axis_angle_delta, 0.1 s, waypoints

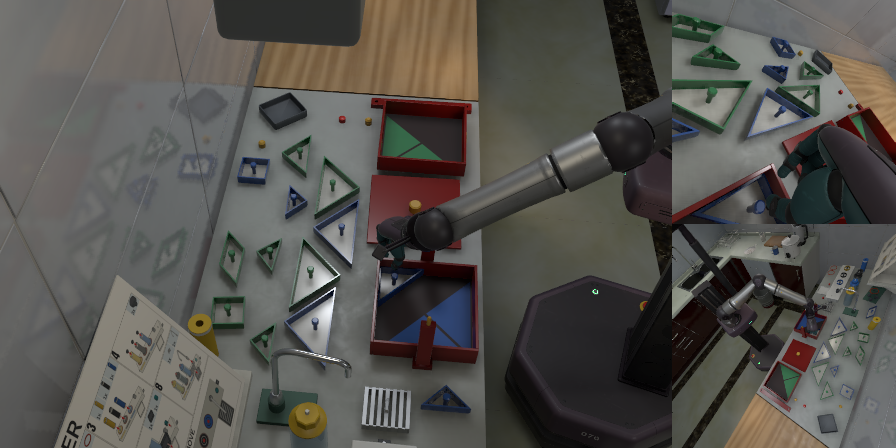R 562 394 82, 0 0 -100, 78 -62 0, 10, tips 15 29 125, 15 65 126, 6 43 67, -10 41 60, -22 40 55. Base. Camera 288 1352 1363, 25 -60 -76, -93 -38 0

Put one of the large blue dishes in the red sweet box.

position: 9.0 -5.2 2.8; rotation: 0.07 -0.17 -0.98 0.2; gripper: 1.1; thumb: 0.0 0.0 0.0; index: 0.0 0.0 0.0; middle: 0.0 0.0 0.5; ring: 0.0 -0.1 0.3; little: 0.1 0.0 0.3
